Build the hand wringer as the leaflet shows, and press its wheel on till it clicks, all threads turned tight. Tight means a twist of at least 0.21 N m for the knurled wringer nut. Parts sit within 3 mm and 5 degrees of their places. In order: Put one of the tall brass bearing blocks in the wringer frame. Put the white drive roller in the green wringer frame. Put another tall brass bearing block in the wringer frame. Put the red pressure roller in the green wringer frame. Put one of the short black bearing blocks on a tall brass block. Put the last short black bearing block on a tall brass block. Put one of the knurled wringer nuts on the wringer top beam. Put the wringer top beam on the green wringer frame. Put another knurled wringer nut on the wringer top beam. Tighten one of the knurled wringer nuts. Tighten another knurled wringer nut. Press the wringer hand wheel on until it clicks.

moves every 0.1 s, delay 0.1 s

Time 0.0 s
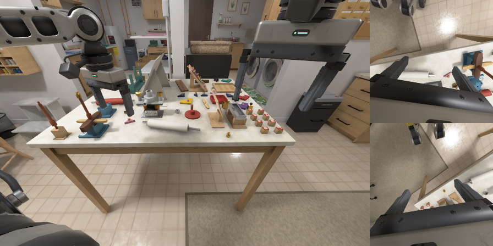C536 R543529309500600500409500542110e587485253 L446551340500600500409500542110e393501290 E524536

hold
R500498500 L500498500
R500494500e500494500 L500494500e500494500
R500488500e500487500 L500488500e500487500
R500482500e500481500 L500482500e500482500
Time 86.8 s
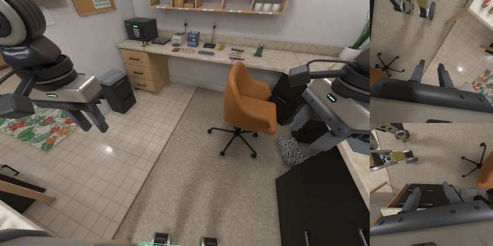C548 R566560292500600500511500599057e625512251 L446560301500600500401500510034e380518274 E504548

B546502548
B549502552
B552503555
R499500501 B554503558
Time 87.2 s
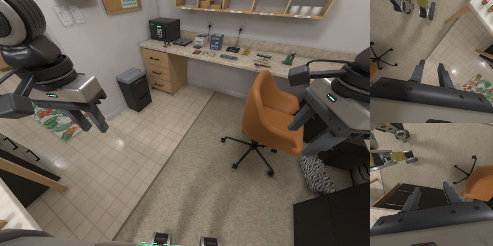C548 R566560292500600500511500599057e625512251 L446560301500600500401500510034e380518274 E504548

B557503561
L499500500 B560503564
B563504567
B565504569
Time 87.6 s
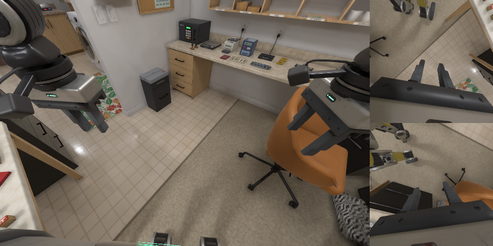C548 R566560292500600500511500599057e625512251 L446560301500600500401500510034e380518274 E504548

B567505571
B568505573
B570505575
B572505576
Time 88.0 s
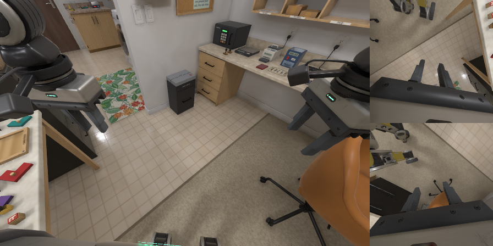C548 R566560292500600500511500599057e625512251 L446560301500600500401500510034e380518274 E504548

B573505578
B574505579
B574505580
B575506580
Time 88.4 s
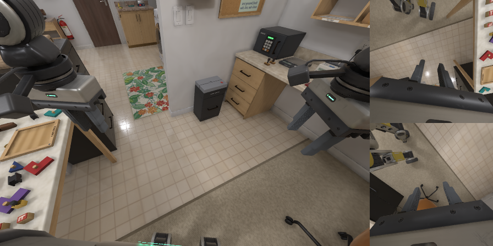C548 R566560292500600500511500599057e625512251 L446560301500600500401500510034e380518274 E504548

B576506580
B576506580
B575505580
B575505580
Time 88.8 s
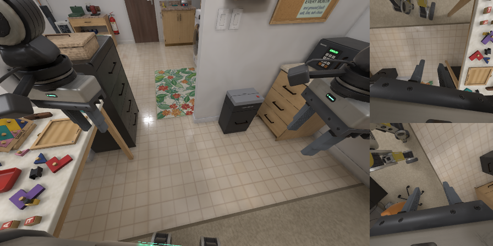C548 R566560292500600500511500599057e625512251 L446560301500600500401500510034e380518273 E504548

B574505580
B574506579
B573506578
B572505576
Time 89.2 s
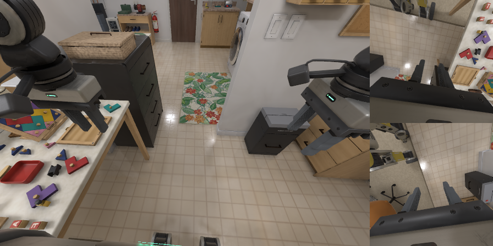C548 R566560292500600500511500599057e625512251 L446560301500600500401500510034e380518274 E504548

B570505575
B568504573
B566504571
B564504568
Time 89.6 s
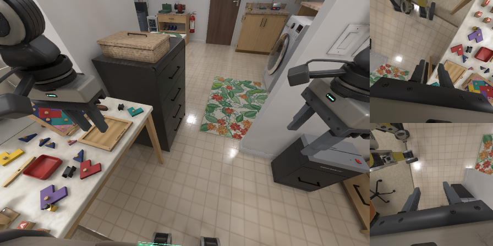C548 R566560292500600500511500599057e625512251 L446560301500600500401500510034e380518274 E504548

B562504566
B560504564
B557503561
B554503558
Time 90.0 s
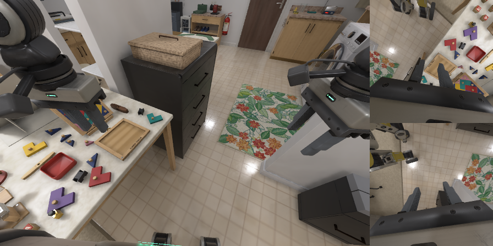C548 R566560292500600500511500599057e625512251 L446560301500600500401500510034e380518273 E504548

B551502555
B549502551
B545502547
B542502544
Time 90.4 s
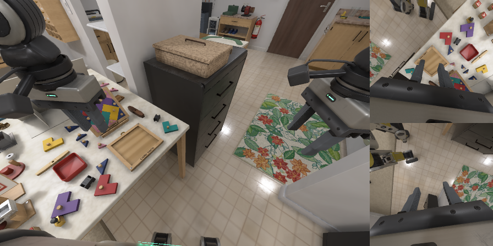C548 R566560292500600500511500599057e625512251 L446560301500600500401500510034e380518273 E504548

L500500499 B538501541
R500500499 B534501537
B530501533
B527501528
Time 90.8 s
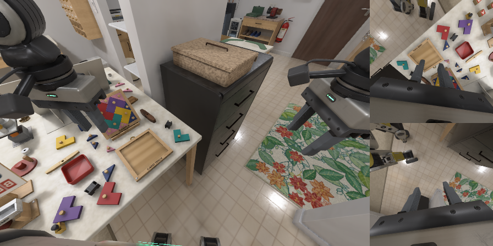C548 R566560292500600500511500599057e625512251 L446560301500600500401500510034e380518274 E504548

L500500500 B523500524
B519500520
B515500516
B511500511
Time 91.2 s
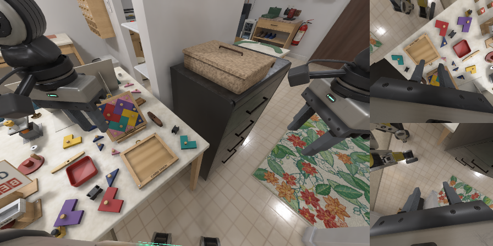C548 R566560292500600500511500599057e625512251 L446560301500600500401500510034e380518274 E504548

R501500499 B507500507
R501500499
hold
hold
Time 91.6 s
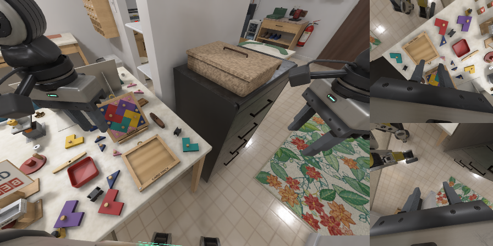C548 R566560292500600500511500599057e625512251 L446560301500600500401500510034e380518274 E504548

R492505505501496499493 L496508497498502501517
R482511513501492497500 L490519495495505502500
R468519521502487495500 L483532491492509502500
R458525528504482494500 L478542488489512503500
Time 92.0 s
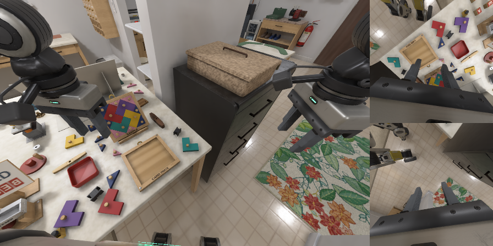C548 R558564297504600502499498600050e620509262 L442568299498600493402499518051e378521272 E504548

R453528531504480494500e456490558 L475547486488513504500
R452528532504479494500 L474548486488513504500
R452528532504479493500 L474547485488513504500
R452528533504479493500 L475546485488513504500
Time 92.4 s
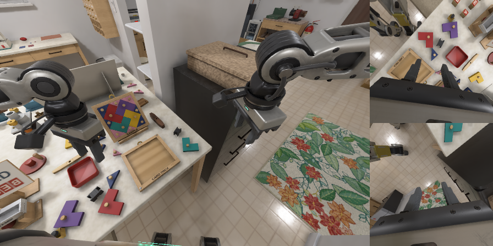C548 R538576310513599510469495595050e599507286 L431588293489597476407498537051e376528268 E504548

R451528533505479494500 L475546486488513505500
R451528533505479494500 L476546488489513504500e503509506
R451528533504479493500 L484539492493509502500
R451528533504479493500 L493531497497504501500
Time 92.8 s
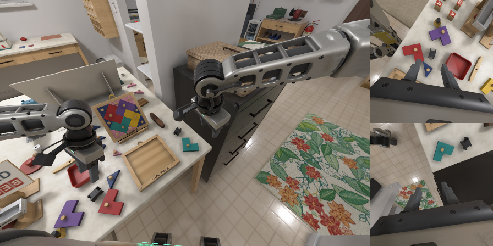C548 R517589324518596520441494580050e574513300 L422608288478591465415500553051e377533269 E504548

R451527533505479494500 L498521499
R452527534505479494500 L500512500
R451527534505479493500 L500505500
R453528532504480494500
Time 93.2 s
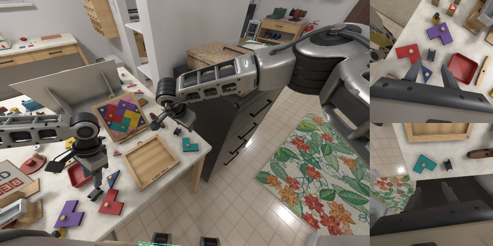C548 R496601339520593532418498558050e550523303 L421614288478591464415500553051e378535271 E504548

R465529524503485496500
R481529515503491497500
R492522507502496499500
R498514503
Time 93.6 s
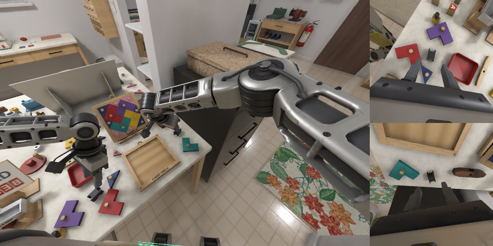C548 R485612345519591537410500545050e536533301 L421614287478591464415500553051e378535271 E504548

R501507501
hold
hold
hold
hold
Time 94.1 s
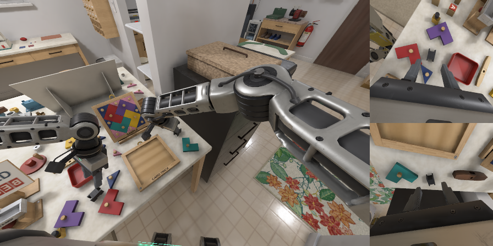C548 R486614346519591538411500545050e536534301 L421614288478591464415500553051e378535271 E504548

hold
hold
R500500501
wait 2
R499500500
hold
